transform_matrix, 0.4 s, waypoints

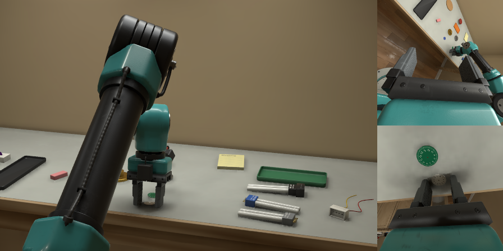R 680 -101 15, -16 -1 -99, 6 -100 0, 42. L 375 230 331, 82 -4 -58, 37 -73 57, 94. Camera -537 -560 581, 92 27 -28, 29 -96 1
right matrix: 0.985 0.056 -0.164 0.680 0.056 -0.998 -0.010 -0.101 -0.164 0.001 -0.986 0.015; gripper: 0.042
left matrix: 0.444 0.371 0.816 0.375 0.680 -0.732 -0.037 0.230 0.583 0.571 -0.578 0.331; gripper: 0.094

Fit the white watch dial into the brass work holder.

right matrix: 0.985 0.056 -0.164 0.680 0.055 -0.998 -0.010 -0.101 -0.164 0.001 -0.986 0.014; gripper: 0.021
